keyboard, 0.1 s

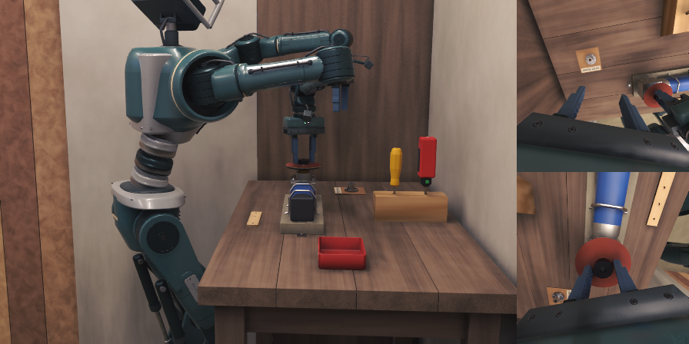R 130 300 1812, 0 100 0, -96 0 -27, 39. L 256 166 1987, 0 100 0, -45 0 -89, 62. Base. Camera 448, 0 18 98, 100 0 0

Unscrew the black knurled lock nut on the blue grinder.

R> e12
